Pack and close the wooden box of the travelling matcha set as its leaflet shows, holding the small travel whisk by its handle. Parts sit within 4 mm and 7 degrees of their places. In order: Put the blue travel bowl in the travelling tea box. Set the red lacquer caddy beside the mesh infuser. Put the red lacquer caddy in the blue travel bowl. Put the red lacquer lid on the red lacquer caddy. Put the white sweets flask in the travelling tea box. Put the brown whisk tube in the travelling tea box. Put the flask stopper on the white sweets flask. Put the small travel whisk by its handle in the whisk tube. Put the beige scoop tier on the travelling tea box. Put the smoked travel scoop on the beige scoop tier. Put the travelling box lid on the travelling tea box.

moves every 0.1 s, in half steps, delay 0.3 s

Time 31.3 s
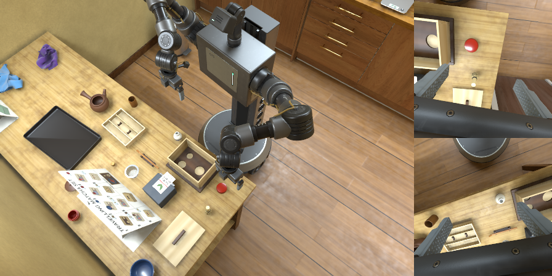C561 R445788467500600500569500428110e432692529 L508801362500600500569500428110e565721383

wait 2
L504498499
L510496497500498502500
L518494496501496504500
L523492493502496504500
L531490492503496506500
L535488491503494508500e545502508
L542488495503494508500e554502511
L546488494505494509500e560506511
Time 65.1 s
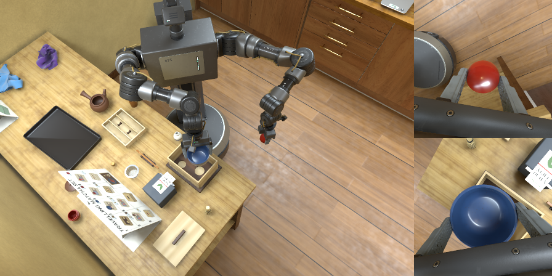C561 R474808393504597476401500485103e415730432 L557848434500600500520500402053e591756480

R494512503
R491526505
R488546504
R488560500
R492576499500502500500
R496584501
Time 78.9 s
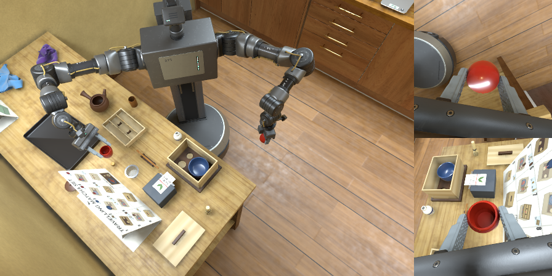C561 R378796392564571471459500409053e304757468 L557848435500600500520500402053e591756480

R573606491500488500500
R569608487500488498500
R564610484500488498500
R560612478500490498500e548532433
R552612477500492500500e552534435
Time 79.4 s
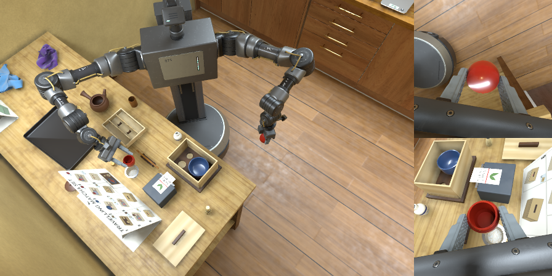C561 R396821390567571479470500405053e311761455 L557848435500600500520500402053e591756480

R538604483500494500500
R525588489500496500500
R511564495
R504542499
R500522500
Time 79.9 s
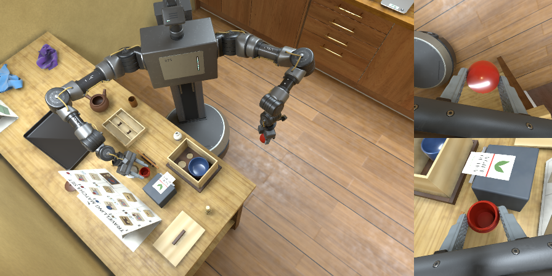C561 R406846385568571484477501403053e321769441 L557849434500600500520500402053e591756480

hold
R500500500
hold
hold
R500500500498500498500
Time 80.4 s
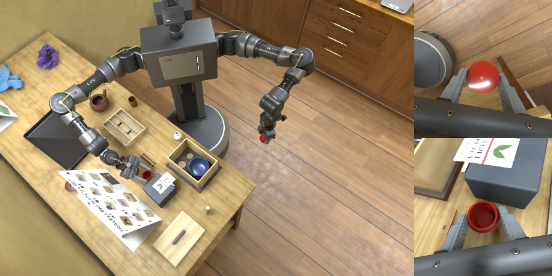C561 R407851385569571484477500403053e322772440 L557848435500600500520500402053e591756480

R500502500
R500506500
R500508500
R500510500
R500510500
hold
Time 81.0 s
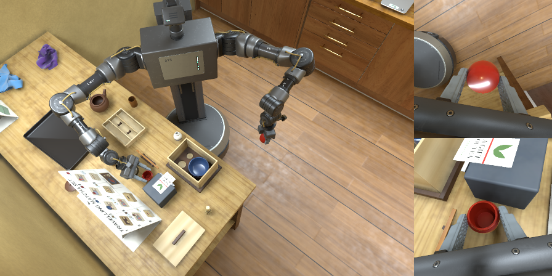C561 R407852385569570483477500403053e322773440 L557848435500600500520500402053e591756480

R500504502
R500502502
hold
R498502500
hold
hold
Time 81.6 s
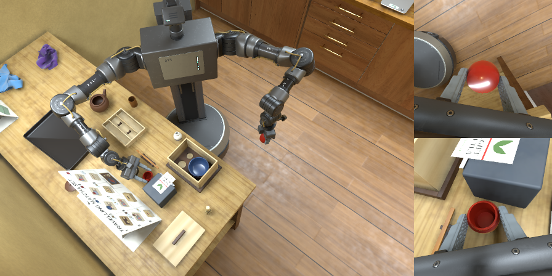C561 R407854385569570483477500403053e322774440 L557848435500600500520500402053e591756480

R500502500500500500519
hold
hold
hold
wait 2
R500490500
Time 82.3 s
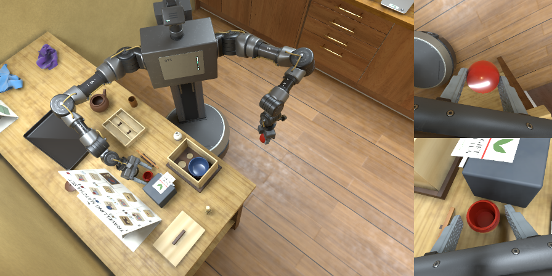C561 R407854385569570483477500403072e322774440 L557848435500600500520500402053e591756480

R498476500
R499456504500500502500
R499438510
R502438512503498510500
R501458510505496522500e525442487
R501478504506494533500e543436472
R500490500507496539500
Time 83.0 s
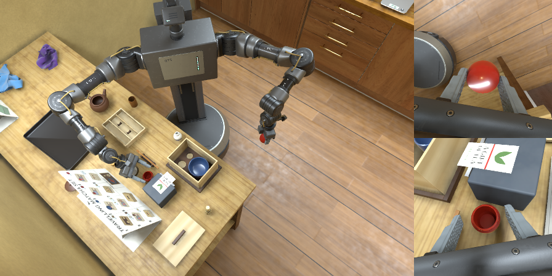C561 R407845386569571483477500403072e321768442 L557848435500600500520500402053e591756480

R500492498509496541500
R499494496510496543500e575458456
R501496494508494543500
R503500494507494541500
R503504494507494541500
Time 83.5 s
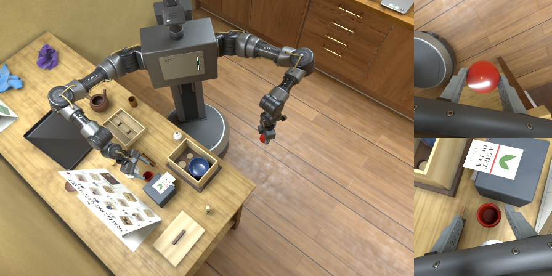C561 R407840387546588491480500402072e334755434 L557848435500600500520500402053e591756480

R501510496507496541500
R498516496505496540500e590494466
R496518499504496534500e575506472
R496520501503498524500
R498522500
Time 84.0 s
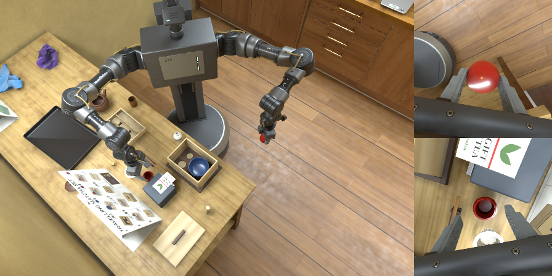C561 R407841385514599498485500401072e356748424 L557848435500600500520500402053e591756480

R498520502
hold
hold
R500500500
hold
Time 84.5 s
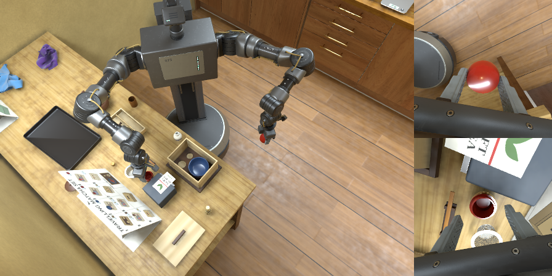C561 R406846385500600500486500401072e363750421 L557848435500600500520500402053e591756480

R500502500
R500512500
R500524498
R500540498
R500548500
R502540500
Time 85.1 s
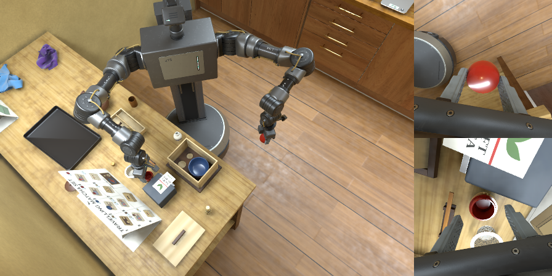C561 R406848385500600500486500401072e363752421 L557848435500600500520500402053e591756480

R500526500
R500512500
hold
hold
R500500500500500500478
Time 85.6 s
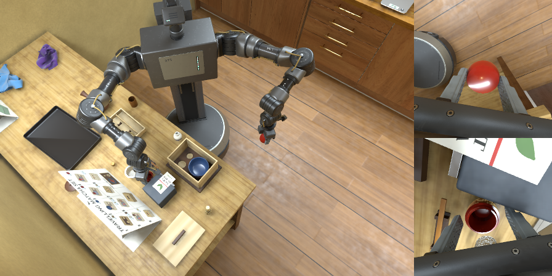C561 R406856385500600500486500401072e364757419 L557848435500600500520500402053e591756480

hold
hold
hold
hold
hold
hold
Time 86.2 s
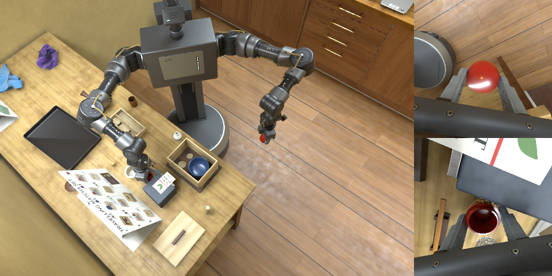C561 R406856385500600500486500401053e364757419 L557848435500600500520500402053e591756480

hold
R500482500
R501462504
R504430516500504500500
R506410533500508500500
R515404557500514500500
R526410575500516500500
R537422586502520502500e499442522
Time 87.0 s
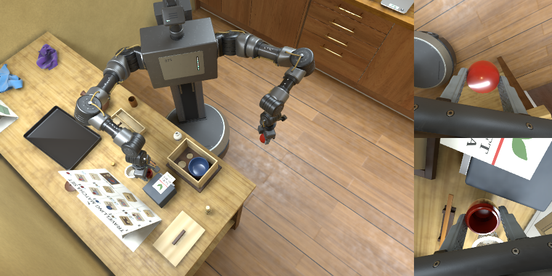C561 R407845388500600500483500401053e362750422 L557849434500600500520500402053e591756480

R552430588502522502500
R570440578502522502500
R588450561502522500500
R607462533502524500500
R615474503502524500500e609472498
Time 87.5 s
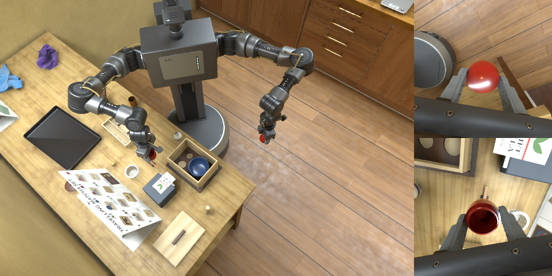C561 R417826407500600499468499405053e363737427 L557848435500600500520500402053e591756480

R618484477500524500500e621474503
R616490459500524500500e624488504
R614496449498522498500e621508503
R610504444500520498500
R606512446498518498500
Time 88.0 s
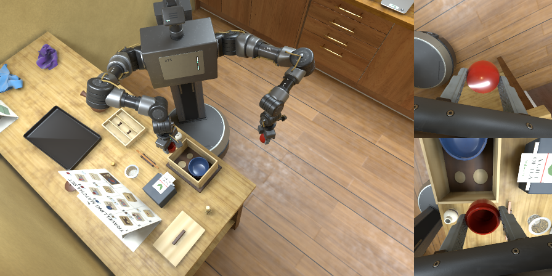C561 R445819407499600501449500414053e389731426 L557848435500600500520500402053e591756480

R597520453498516500500
R575540470498510500500
R546558484498506500500
R519578493498504498500
R504588498500502498500
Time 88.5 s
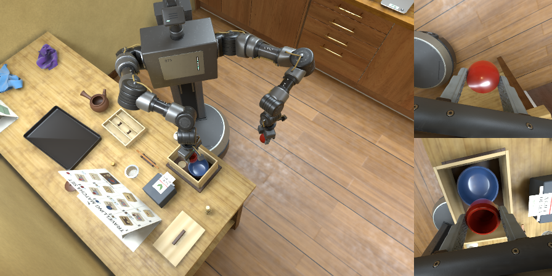C561 R469823395499600501437500422053e417739428 L557849435500600500520500402053e591756480

R498588500
R500580500
R500560500
R500538500
R498518500
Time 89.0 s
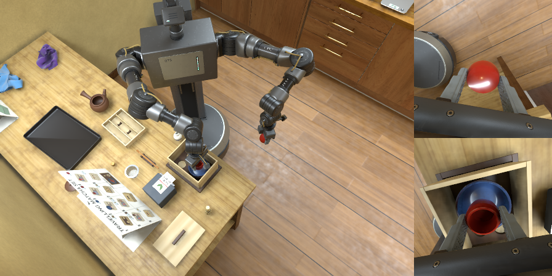C561 R471843394500600500436500423053e420753424 L557848434500600500520500402053e591756480

hold
hold
hold
hold
R500502498
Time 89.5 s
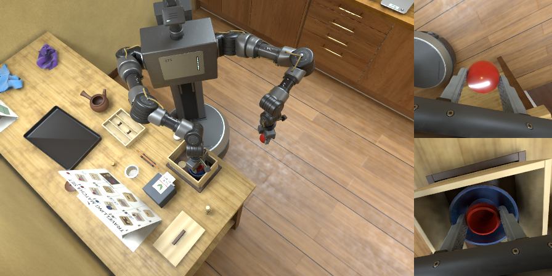C561 R471848394500600500436500423053e421756423 L557848435500600500520500402053e591756480

R500506498
R500508498
R500508500
R500508500
R500508502
R500506500
R500504500
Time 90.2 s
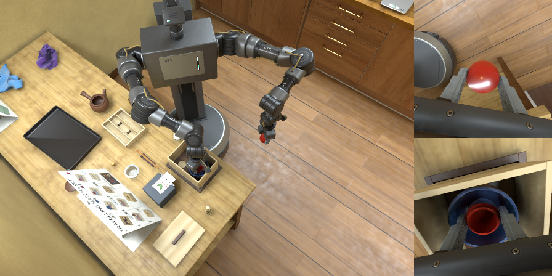C561 R471850394500600500436500423053e421757423 L557848435500600500520500402053e591756480

hold
R500502500
hold
hold
R498500500500500500510
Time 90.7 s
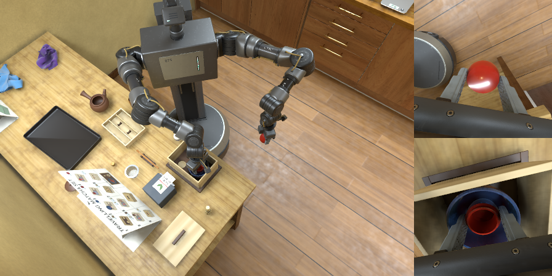C561 R471851394500600500436500423053e421758423 L557848435500600500520500402053e591756480

R498500500500500500507
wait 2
R500496500 L498498498
R500482500 L487496492500502500500
R500462500 L471492479500506500500
R500430500 L445480465500512500500
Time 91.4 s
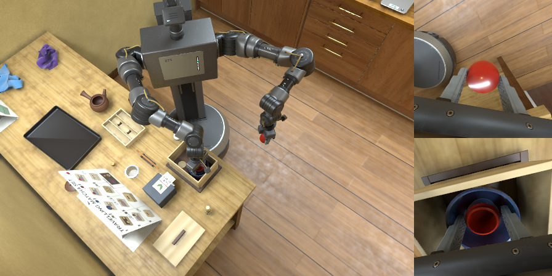C561 R471851394500600500436500423060e421758423 L557848434500600500520500402053e591756480

R496406502 L423468453500518500500
R489402509500502500500 L407454451500524500500
R478414519500504500482 L402448456500528500500e426456441
R452436538500508500500 L396446459500532500500
R426456556500512500500e404450492 L394450461500536500500
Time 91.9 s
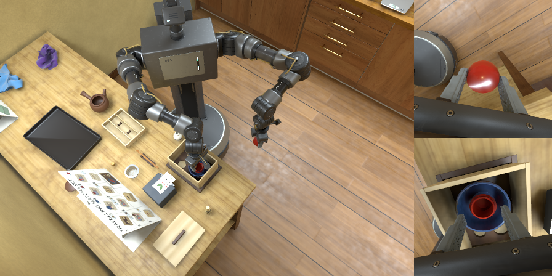C561 R471834394500600500436500423060e419747425 L543843426500600500509500400053e581753469

R406476566500514500500e388456492 L392456459500538500500
R398488569502516500500e387468496 L392460457500538500500e403462452
R394500570502518500500 L391468455500538500500e392458457
R394506566502518500500 L393474451498538500500e390466462
R391512560502518502500 L391480449498536500500e390482464
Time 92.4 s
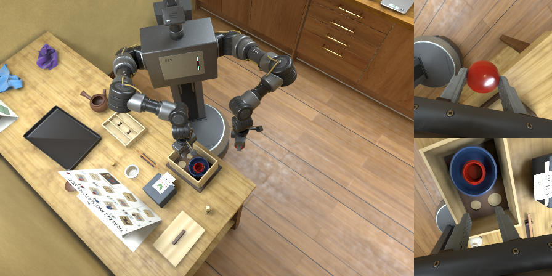C561 R454824407500600499429500430042e397735425 L518831416500600500479500402053e560743456

R394516558502516502500 L390486447498536500500e389496464
R406520550502512502500 L392492445500534500500e381502467
R420518540500508500500 L394496445500530500500e378508473
R443516529500506500500 L401506448498526500500e384522477
R466510518 L409516453498522500500
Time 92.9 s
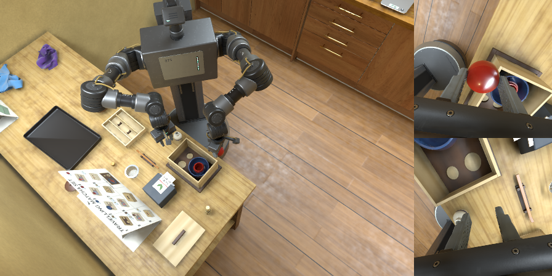C561 R429827422500600499420500440042e372735425 L491827404500600500450500413053e532738447

R485504510 L437530466498514500500
L463542479498508502500
L485558490500504502500
R502500500 L496564497
L500556500
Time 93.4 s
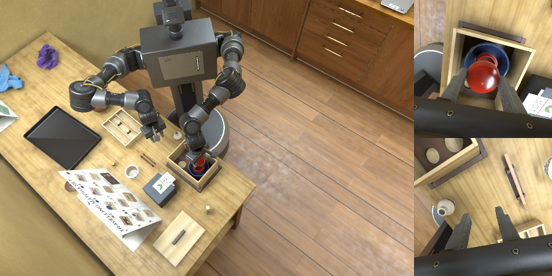C561 R420829426500600499418500442042e364737427 L472832395500600500437500422053e509745443

L500536500
L500518500
hold
hold
hold
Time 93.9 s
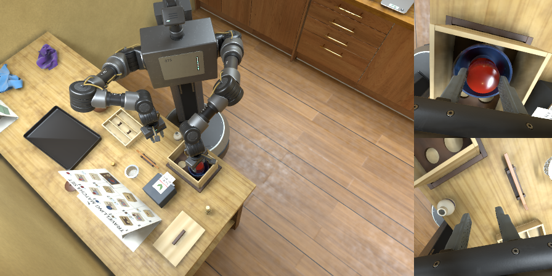C561 R421829426500600500418500442042e364737427 L471843394500600500436500423053e508753441

hold
L500500502
L500504502
L502508502
L502510500
L500510500
L500510500
